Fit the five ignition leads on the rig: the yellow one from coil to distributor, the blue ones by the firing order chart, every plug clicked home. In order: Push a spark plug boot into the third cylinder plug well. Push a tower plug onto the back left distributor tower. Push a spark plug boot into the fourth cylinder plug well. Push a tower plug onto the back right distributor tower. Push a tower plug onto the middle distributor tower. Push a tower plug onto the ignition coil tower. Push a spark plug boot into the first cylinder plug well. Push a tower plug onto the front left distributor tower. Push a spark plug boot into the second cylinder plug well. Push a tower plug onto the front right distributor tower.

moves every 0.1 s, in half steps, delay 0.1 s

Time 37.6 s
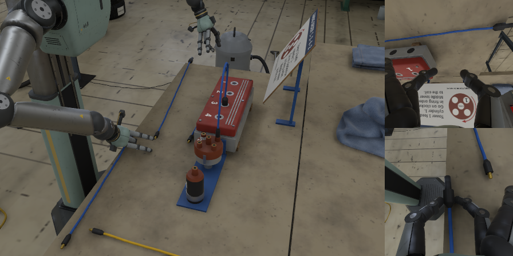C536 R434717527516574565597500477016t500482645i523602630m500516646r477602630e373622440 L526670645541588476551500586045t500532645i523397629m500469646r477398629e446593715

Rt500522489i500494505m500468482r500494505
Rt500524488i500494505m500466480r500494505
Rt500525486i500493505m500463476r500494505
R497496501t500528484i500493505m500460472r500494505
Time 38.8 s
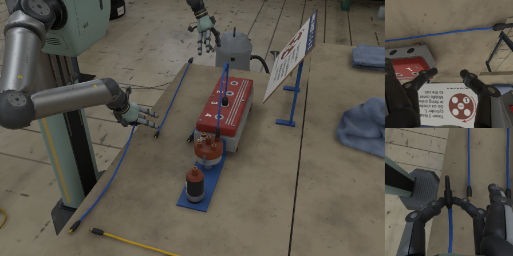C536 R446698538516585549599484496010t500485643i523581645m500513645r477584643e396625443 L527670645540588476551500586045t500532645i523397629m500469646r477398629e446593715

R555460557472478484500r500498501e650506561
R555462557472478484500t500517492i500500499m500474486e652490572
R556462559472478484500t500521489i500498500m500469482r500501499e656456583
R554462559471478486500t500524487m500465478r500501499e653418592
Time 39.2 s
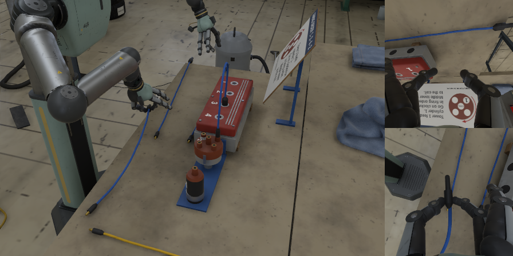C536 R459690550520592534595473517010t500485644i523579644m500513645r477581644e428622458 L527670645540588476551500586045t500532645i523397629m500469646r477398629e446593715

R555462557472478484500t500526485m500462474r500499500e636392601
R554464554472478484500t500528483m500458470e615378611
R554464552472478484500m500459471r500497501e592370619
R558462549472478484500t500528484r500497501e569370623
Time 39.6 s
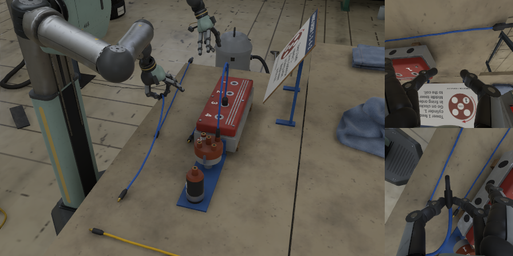C536 R470683560526595519588469536008t500486643i523577645m500512645r477581644e449604475 L527670646540588476551500586045t500532645i523397629m500469646r477398629e446593715

R561462540472478484500r500497501e544384615
R565460531472478484500t500525486m500461474e525410599
R569462511472478484500t500526486m500461473e512440572
R569466489472478484500t500525486i500500501m500461474e505474541
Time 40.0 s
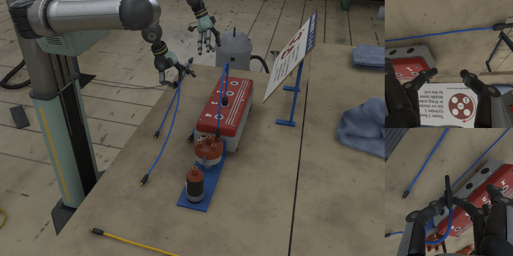C536 R484675569535594504577469556008t500486643i523577645m500512645r477578645e460579499 L527670646541588476551500586045t500532645i523397629m500469646r477398629e446593715

R564468465473478482500t500520490i500497502m500468481r500497501
R557474450474480483500t500514494i500495502m500476488r500495502
R549480438473480482500t500511496i500497501m500481491r500497501
R541486430473478482500i500500499r500500501
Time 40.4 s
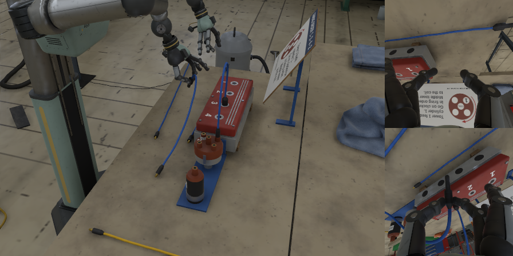C536 R499669563546589491563475573009t500486643i523575646m500512645r477575646e460573504 L527670645540588476551500586045t500532645i523397629m500469646r477398629e446593715

R536488426472478484500i500503499r500502499
R537490424470478484500
R537494424471478482500e490486477
R537498424473480482500
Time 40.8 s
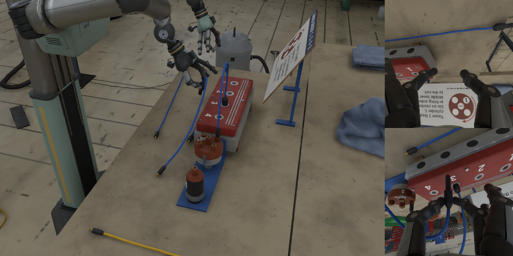C536 R509666547558579482547485587011t500484644i523576646m500513645r477575646e458570499 L526670646541588476551500586045t500532645i523397629m500469646r477398629e446593715

R541504426474480485500
R540512432477482487500
R534518453486490492500t500515493i500501500m500478489r500502500
R522518479495496496500t500519491m500472485
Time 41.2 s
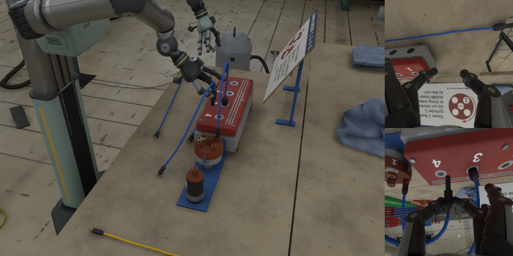C536 R518667531569568477532498595011t500484644i523577646m500513645r477576645e456570492 L526670646540588476551500586045t500532645i523397629m500469646r477398629e446593715

R509512493t500516493i500499500m500477489r500500501
Rt500519491i500499500m500472485r500498501
Rt500522489m500468482r500498500
Rt500525487i500501499m500464478r500499500
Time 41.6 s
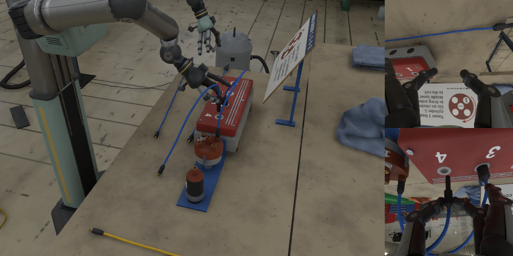C536 R522670529571567477531500595010t500485644i523576646m500513645r477579645e456572490 L527670646540588476551500586045t500532645i523397629m500469646r477398629e446593715

Rt500528485m500461474
Rt500530482m500458469
hold
R499500497
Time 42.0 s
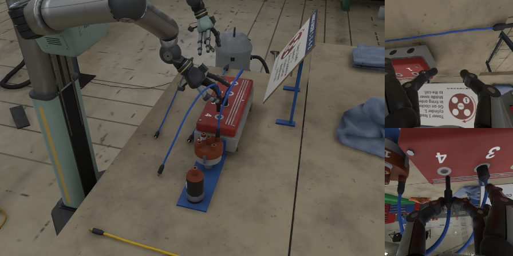C536 R522670529571567477531500595008t500486644i523577645m500512645r477579644e455572490 L527670646540588476551500586045t500532645i523397629m500469646r477398629e446593715

Rm500458470
R496500498
hold
hold
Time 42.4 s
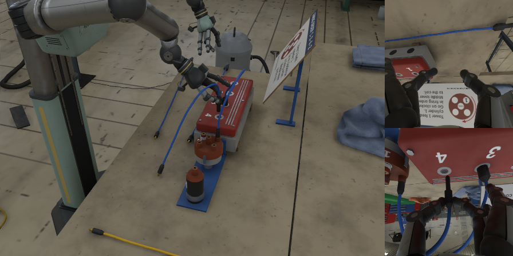C536 R522670528571567477531499595008t500486643i523577645m500512645r477579644e455572490 L527670646540588476551500586045t500532645i523397629m500469646r477398629e446593715

R499506493498500499500
R500512489496500498500e504506506
R500516489496500498500e505508509
R499518493496498498500
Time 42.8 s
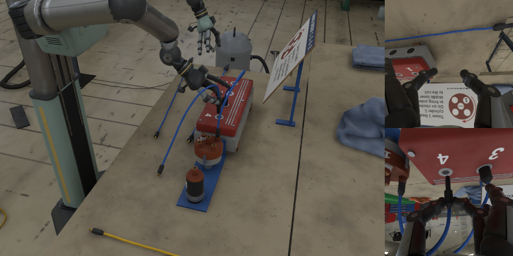C536 R522671527572566477531500595008t500486643i523577645m500512645r477579644e456573490 L526670646541588476551500586045t500532645i523397629m500469646r477398629e446593715

R497518497
R496514498
R496516498
R496516500
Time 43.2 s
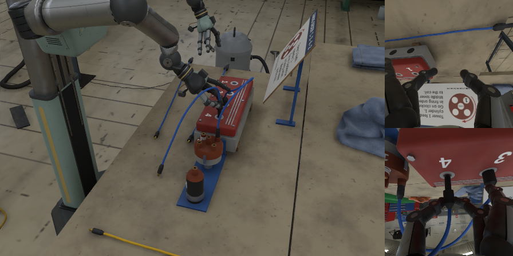C536 R522675527573564477530500595010t500486643i523577645m500513646r477579644e456576490 L526670646540588476551500586045t500532645i523397629m500469646r477398629e446593715

R494512500
hold
hold
hold
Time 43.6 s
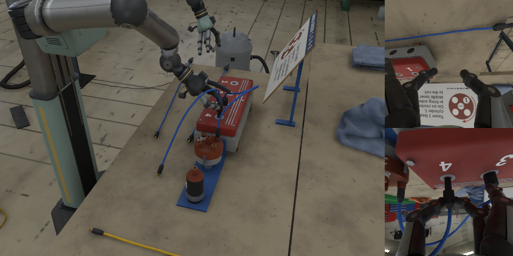C536 R523676526573564477531499595011t500485643i523577645m500514646r477578645e456576490 L526670646541588476551500586045t500532645i523397629m500469646r477398629e446593715

R495512502498498504500
R494520500501498503500m500455468e500522489
R494526500502498501500e497532481
R494532500504498502500e497534481
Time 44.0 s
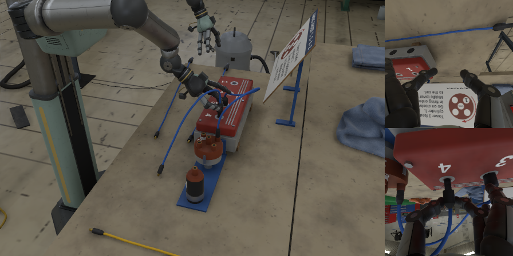C536 R523677526573564478531497595012t500485643i523578645m500515646r477578645e456578489 L526670646541588476551500586045t500532645i523397629m500469646r477398629e446593715

R494536500501496503500e501528492
R495542502e507528505
R495546502e508534507
R497552503493498508500e508538512
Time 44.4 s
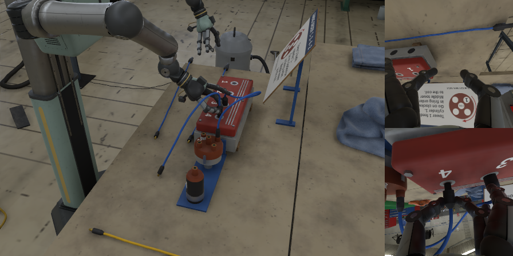C536 R522679526576563482531490595013t500485643i523580643m500516647r477577645e454582483 L526670645541588476551500586045t500532645i523397629m500469646r477398629e446593715

R497556503e508546512
R497556503t500529484i500498502m500451466e513546516
R498554504e518538525
hold
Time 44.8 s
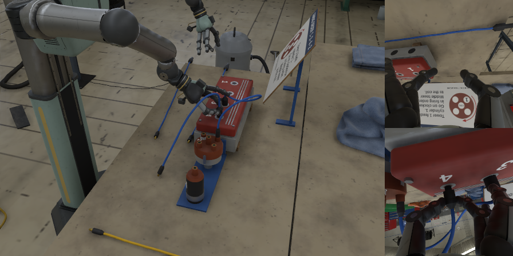C536 R522681526577562485530486594014t500487642i523582643m500519648r477577645e452586479 L525670645541588476551500586045t500532645i523397629m500469646r477398629e446593714

R498550506
hold
hold
hold
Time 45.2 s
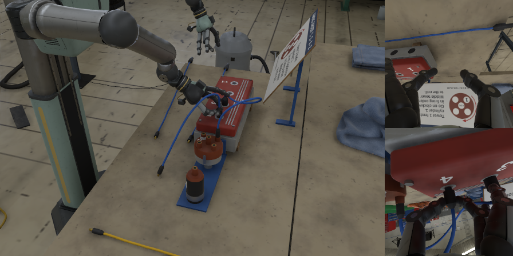C536 R522682526577562486530485594014t500487642i523583643m500519648r477577646e452586478 L526670645541588476551500586045t500532645i523397629m500469646r477398629e446593714

hold
R500532506
R500518506
R500506506
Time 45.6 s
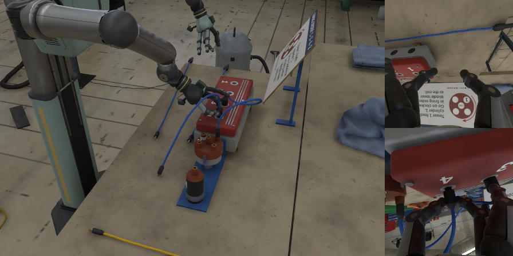C536 R522682526577563486529486594014t500487642i523583643m500519648r477576646e452586478 L526670645541588476551500586045t500532645i523397629m500469646r477398629e446593715

R500496506484498508500
R498494504484488507500
R497494503486478503500
R495496502488468502500e480484470
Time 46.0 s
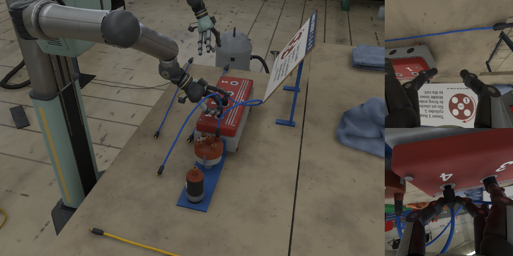C536 R522681526575565486527489596014t500486643i523581644m500518648r477575646e451585477 L527670645540588476551500586045t500532645i523397629m500469646r477398629e446593715

R496496500491462501500e463496448
R494496498493458501500e455514436
R496498498494456500500e451520439
R496500498494456500500e458522450
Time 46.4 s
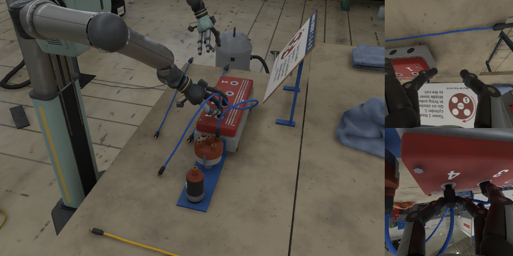C536 R522680526576565502504492600014t500486643i523579645m500518648r477568649e444584466 L526670646540588476551500586045t500532645i523397629m500469646r477398629e445593715

R496502498494462500500e462518461
R496504498494476500500
R494504500496488500500
hold
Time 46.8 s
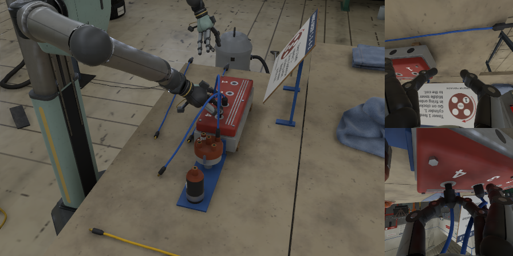C536 R523680526574565519481493598014t500486643i523579645m500518648r477572648e436588458 L527670646541588476551500586045t500532645i523397629m500469646r477398629e445593715

hold
R492510499e497514497
R492516499e498524495
R492524499e498528495
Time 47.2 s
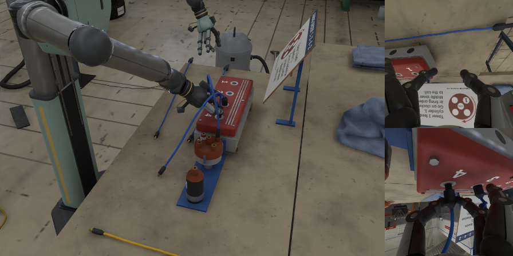C536 R523680526574565519481493598014t500486643i523579645m500518648r477572648e435589457 L527670646540588476551500586045t500532645i523397629m500469646r477398629e446593715

R492532499e499530497
R490540498e497534497
R490546498e498536499
R493548497e501532503
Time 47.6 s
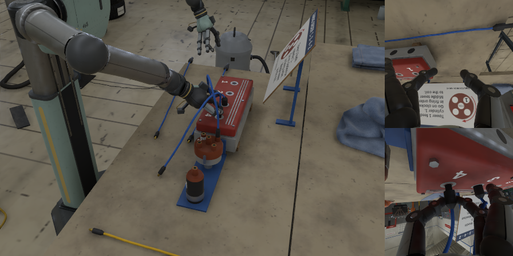C536 R523681526575563520481492598014t500487643i523579645m500519648r477572647e434594456 L526670646541588475551500586045t500532645i523397629m500469646r477398629e446593715

R490542498e498528499
hold
R492534499
hold
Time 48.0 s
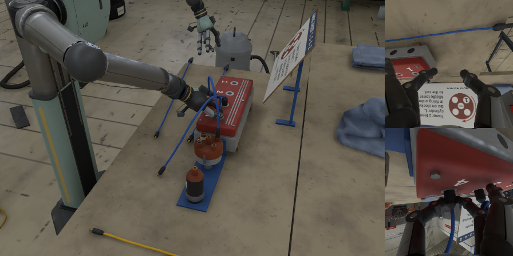C536 R523684526575563521481491598014t500487642i523579645m500519648r477576646e432598455 L526670645541588476551500586045t500532645i523397629m500469646r477398629e446593715

hold
R494518500
R494508500
R496500500
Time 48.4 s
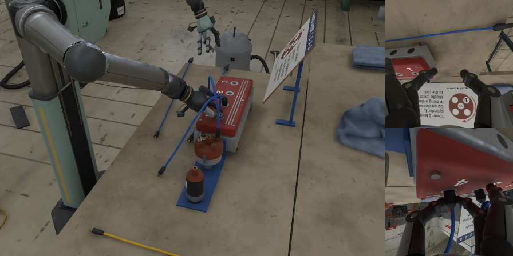C536 R523683526574564521480491598014t500487643i523579645m500519648r477576646e432598455 L526670646541588476551500586045t500532645i523397629m500469646r477398629e446593715

R498494499
hold
hold
hold
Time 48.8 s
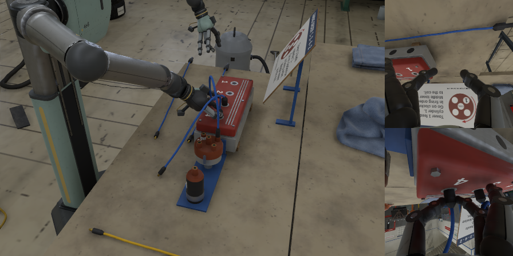C536 R523683526573565521480491598014t500486643i523579645m500518648r477576646e432597455 L527670646540588476551500586045t500532645i523397629m500469646r477398629e446593715

hold
R498498499i500499500m500451465
R498502499t500519490i500505497m500462477r500508496
Rt500499499i500514492m500487493r500514493
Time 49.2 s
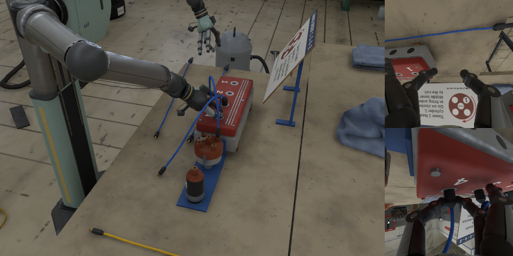C536 R523683526573565521480491598014t500486643i523578645m500518648r477576646e432597455 L527670646541588476551500586045t500532645i523397629m500469646r477398629e446593715

R494498500t500485502i500518489m500508499r500520489
R476484495t500483502i500514491m500511499r500520488
R452466491493494501500t500482502i500512491m500512499r500521486
R425448489493494508500t500491501i500508494r500524483e466452473
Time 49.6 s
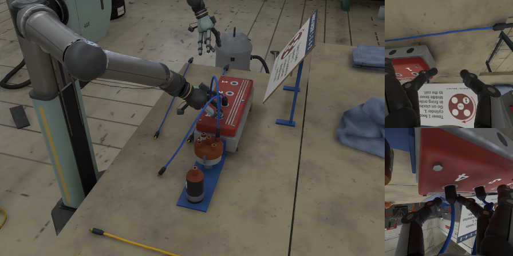C536 R521681525574565519481493598034t500474644i523595635m500526647r477583643e431596454 L527671646540588476551500586045t500532645i523397629m500469646r477398629e446593715

R409434485495498513500t500497500i500506495m500502500r500523481e459438473
R395444494497504518500r500508493e468438483
R381468510495506522500m500498501r500499500
R371498521495506524500r500496504
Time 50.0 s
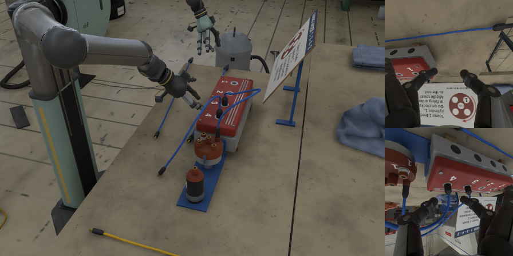C536 R500669524567573517482494598044t500469645i523602629m500530646r477607625e423585449 L526670646541588476551500586045t500532645i523397629m500469646r477398629e445593715

R368522522495506524500m500499500e528474522
R373538505495508524500
R383546480497508524500r500499501
R406554449496508526500
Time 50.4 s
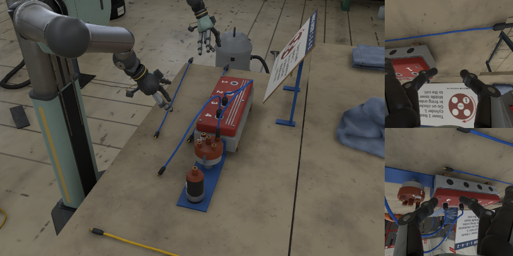C536 R473675526554583511488495599042t500469645i523602629m500529647r477603629e426580451 L527670646540588475551500586045t500532645i523397629m500469646r477398629e446593715

R435552420495508524500
R463550401495508524500e408538450
R480546390495508524500e410534457
R491548389495506524500e428524471
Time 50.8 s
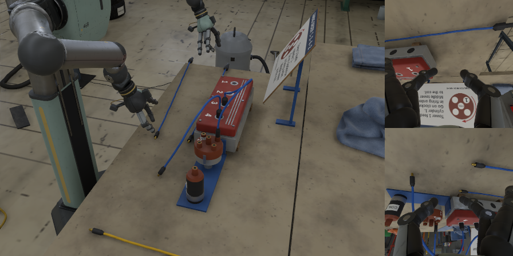C536 R461687505537593504495497600042t500469645i523602629m500529647r477603629e407588440 L526670645541588476551500586045t500532645i523397629m500469646r477398629e446593715

R501550392495506522500e447526481
R509556404495506522500
R517560421496506520500
R523548455497504512500
